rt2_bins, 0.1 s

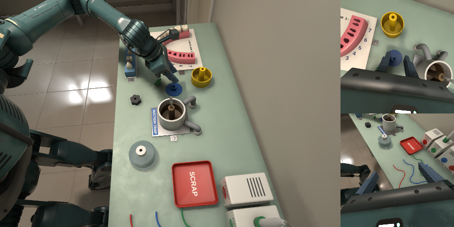R 315 -258 161, 49 63 -60, 87 -41 28, 110. L 535 262 90, 50 2 -87, 2 -100 -1, 37. Base. Camera 490 -208 609, 3 51 -86, 100 -9 -2

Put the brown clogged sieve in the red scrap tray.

0 128 128 128 128 128 128 0 127 119 145 128 127 122 170 128 128 128
